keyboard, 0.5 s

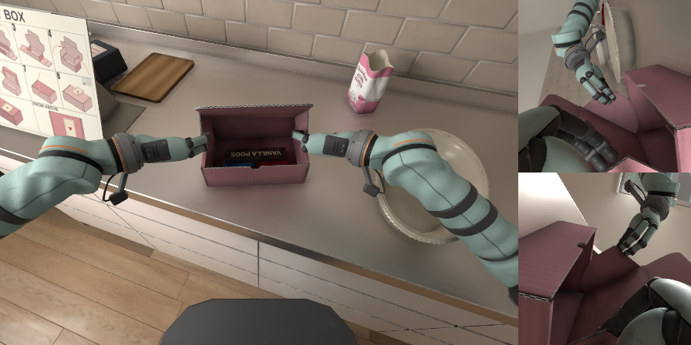R 95 373 352, -25 52 81, -96 -26 -13, 0, tips 11 31 104, 15 41 105, 4 45 103. L -126 352 323, 26 52 81, -96 25 15, 22, tips 12 -23 104, 18 -57 105, 4 -57 105. Base. Head 0 49. Camera 488, 0 82 57, 100 0 0

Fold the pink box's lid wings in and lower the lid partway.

R> index 0 -2 -1 L> d11 r61 s33 i7 e14 j19 z10
